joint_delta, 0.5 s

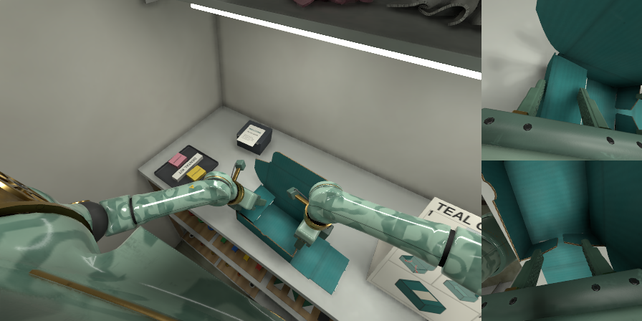R joints 64 8 -104 78 88 -79 19, 389 -5 923, 1 2 -100, 99 -16 1, 63. L joints 9 35 -39 101 38 -53 50, 430 180 920, 55 -31 -78, -18 -95 24, 53. Torso joints 516. Base. Camera 87 39 1550, 56 32 -76, 50 -87 0

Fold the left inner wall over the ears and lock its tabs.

R488495497484493511489501 L493435488456342448522491 B500500500
